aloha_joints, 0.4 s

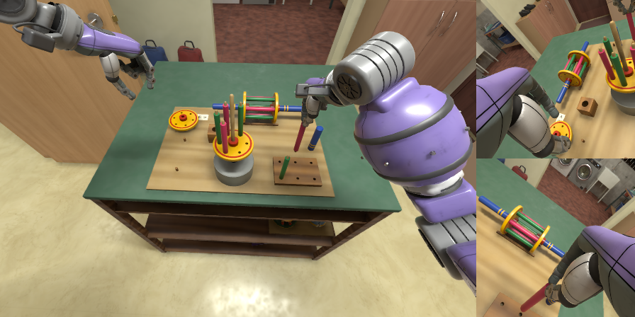R joints 64 29 -31 118 25 -100 38, 534 -139 213, 5 0 -100, 100 2 5, 0, tips 15 38 124, 16 54 126, 6 44 66, -10 42 58. L joints 129 67 -101 102 101 -51 -9, 539 240 281, 4 -3 -100, -74 67 -5, 17, tips 15 -24 125, 15 -70 125, 7 -44 74, -10 -40 66. Torso joints 435. Base. Head 3 53. Camera 158 4 549, 60 3 -80, 5 -100 0
[2.246, 1.163, -1.762, 1.780, 1.763, -0.884, -0.158, 0.18, 0.015, -0.024, 0.125, 0.015, -0.070, 0.125, 0.007, -0.044, 0.074, -0.010, -0.040, 0.066, 1.123, 0.504, -0.537, 2.053, 0.441, -1.738, 0.670, 0.00, 0.015, 0.038, 0.124, 0.016, 0.054, 0.126, 0.006, 0.044, 0.066, -0.010, 0.042, 0.058, 0.435, 0.000, 0.000, 0.000, 0.051, 0.931]

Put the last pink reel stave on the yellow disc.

[2.250, 1.163, -1.760, 1.782, 1.764, -0.888, -0.156, 0.18, 0.015, -0.024, 0.124, 0.015, -0.069, 0.125, 0.007, -0.044, 0.074, -0.010, -0.041, 0.065, 1.348, 0.284, -0.717, 2.020, 0.353, -2.006, 0.896, 0.00, 0.016, 0.051, 0.119, 0.019, 0.040, 0.120, 0.006, 0.045, 0.063, -0.010, 0.043, 0.055, 0.434, 0.000, 0.000, 0.000, 0.051, 0.931]
